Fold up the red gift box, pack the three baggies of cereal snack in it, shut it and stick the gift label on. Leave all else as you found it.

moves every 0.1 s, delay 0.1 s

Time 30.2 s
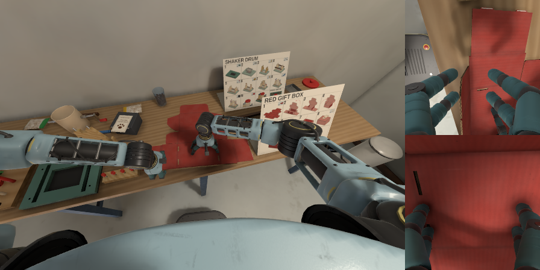C556 R503659335500600500400500491112t518434631i519566631m481566631r481434631e569582303 L453643305498597523490477597039t519528631i519473631m481473631r481528631e389553277 E495556

Ri500492502 L493530527495500500500
Rm500494502 L499515534496500500500
Rt501506501 L505504537496500500500
L509498537496500500500
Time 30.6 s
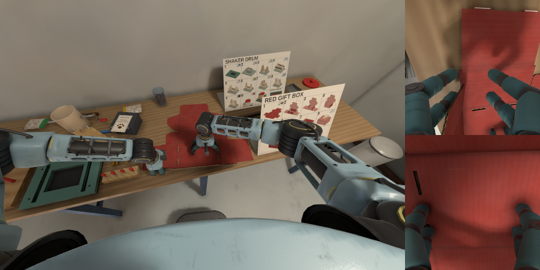C556 R503659335500600500400500491112t518434631i519566631m481566631r481434631e569582303 L450653313498598517490482598040t519528631i519472631m481471631r481528631e391558279 E495556

Ri500493503 L515496535495500499500
Rm500495502 L520496532494500499500m500502500
Rt500505502 L526497526493500499500
L529498520492499499500m500503500
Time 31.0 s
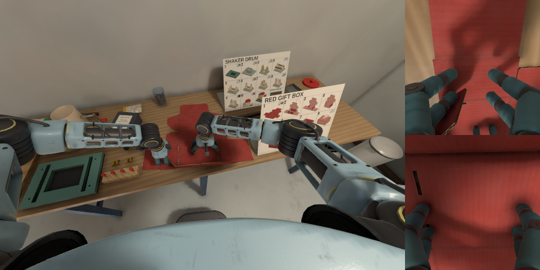C556 R503659335500600501400500491112t519434630i519566631m481566631r481434631e569582303 L455652324499599511490489599040t519528631i519472631m481470631r481528631e397558285 E495556

Rt500505503 L531500513493499499500m500504500
L531502507493500499500
L529504502495500499500
L528506497496500499500
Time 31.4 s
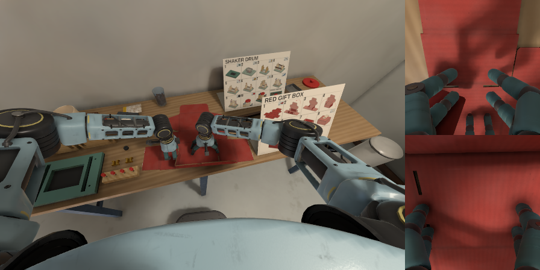C556 R503659335500600500400500491112t519434631i519566631m481566631r481434631e569582303 L464652328500600503490497599040t519528631i519472631m481473631r481528631e406560291 E495556

L525507493e519504509
L522507491e516504507
L518506489
L514506488
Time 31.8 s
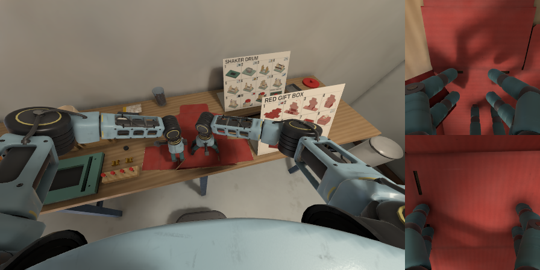C556 R503659335500600500400500491112t519434631i519566631m481566631r481434631e569582303 L472654326500600500490500600040t519528631i519472631m481474631r481528631e412562294 E495556

L509504490m500499500
Lm500498500
hold
Lm500497500
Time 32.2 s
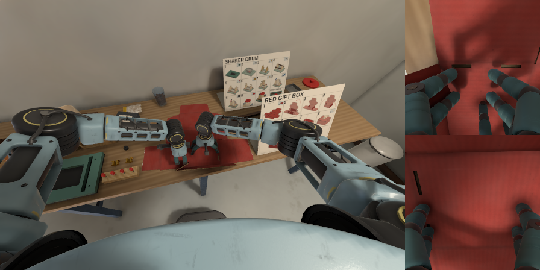C556 R503659335500600500400500491112t519434631i519566631m481566631r481434631e569582303 L474655323500600501490499600040t519528631i519472631m481474631r481528631e414563294 E495556

Lm500497500
L501500500m500497500
Rt500505501 Lm500497500
Lm500497500
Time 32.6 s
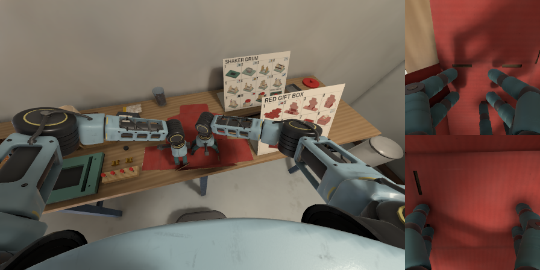C556 R503659335500600500400500491112t519434631i519566631m481566631r481434631e569582303 L475655323501600501490500600040t519528631i519472631m481473631r481528631e414563294 E495556

L501501501
Ri500492503
hold
Lm500498501
Rt501505502 L501500500
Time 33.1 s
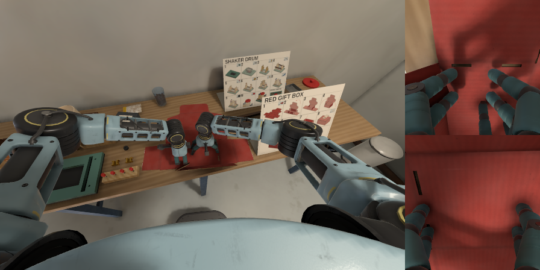C556 R503659335500600500400500491112t518434631i519566631m481566631r481434631e569582303 L475656323501600500490500599040t519528631i519472631m481471631r481528631e414563294 E495556

Lm500499501
hold
hold
L494496506500500501500
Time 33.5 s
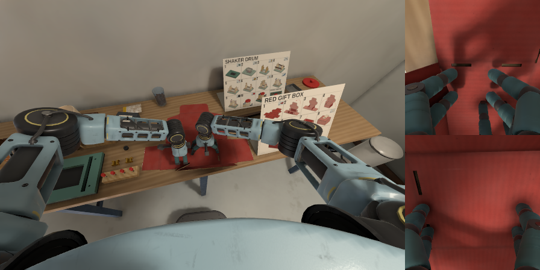C556 R503659335500600500400500491112t519434631i519566631m481566631r481434631e569582303 L475655323501600500490500600040t519528631i519472631m481471632r481528631e415563294 E495556

L487491512m500500499
Rm500494502 L473487522499500501500
Rt500505503 L462486530499498500500
L456487534497490497500
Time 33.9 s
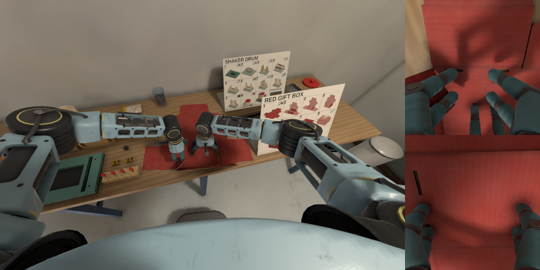C556 R503659335500600500400500491112t519434631i519566631m481566631r481434631e569582303 L470653327500600500490500599040t519528631i519472631m481471631r481528631e413562294 E495556

L457488535494481493500m500501500
L465491530491472489500
L474493525489465486500e488506491
Rm500495502 L482495520488461485500e491508492
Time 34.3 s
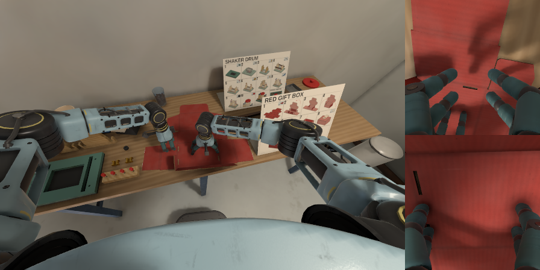C556 R503659335500600500400500491112t519434632i519566631m481566631r481434631e569582303 L457649338509599494470508595040t519528631i519472631m481472631r481528631e407561291 E495556

Rt500505502 L486496518488459485500e492509492
L488496517487458484500e493511493
Rt500506501 L489496516487458484500
L489496516487458484500
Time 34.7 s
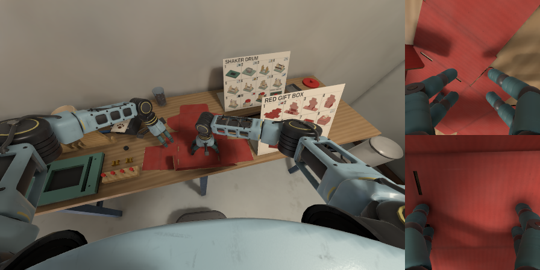C556 R503659335500600500400500491112t518434632i519566631m481566631r481434631e569582303 L453648343530595489435529570040t519528631i519472631m481472631r481528631e404564288 E495556

L489497515487458484500
L488497515487458484500
L489497515487459484500
Rt500505502 L489497514488461485500e490508488
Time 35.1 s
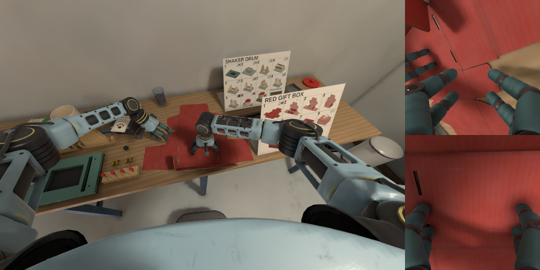C556 R503658335500600500400500491112t518434631i519566631m481566631r481434631e569582303 L450646348550586494418549530040t519528631i519472631m481472631r481528631e401568285 E495556

L491498512489465487500e491506490
L494498508493476491500e493503493
L497499505496486495500
hold
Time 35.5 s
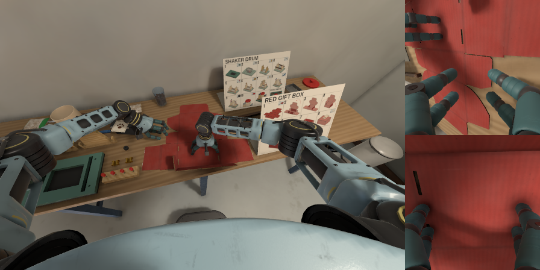C556 R503659335500600500400500491112t518434631i519566631m481566631r481434631e570582303 L447645352561579505421561495040t519528631i519472631m481472631r481528631e398570282 E495556

hold
hold
hold
Rm500495502 L501506499
L500512499
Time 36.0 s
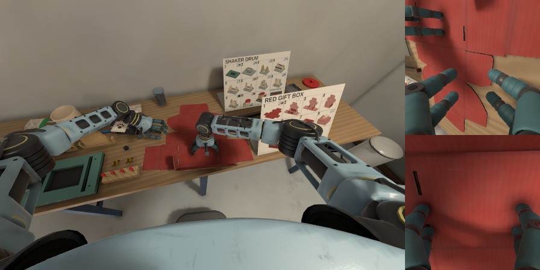C556 R503659335500600500400500491112t518434631i519566631m481566631r481434631e569582303 L447645353562578506422562492040t519528631i519472631m481472631r481528631e398570281 E495556

L500519499
L501522499
L502521500
Rt501505503 L503519500
